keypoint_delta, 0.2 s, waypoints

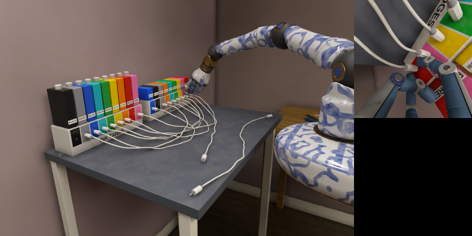R 60 295 1295, -46 84 30, -70 -55 45, 29, tips 0 28 99, 20 4 146, -19 5 147. Base. Camera 352, -1 31 95, 100 4 0

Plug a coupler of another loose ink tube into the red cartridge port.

R500500500504503498497498502t500500503i501507501m499507501 B500500500
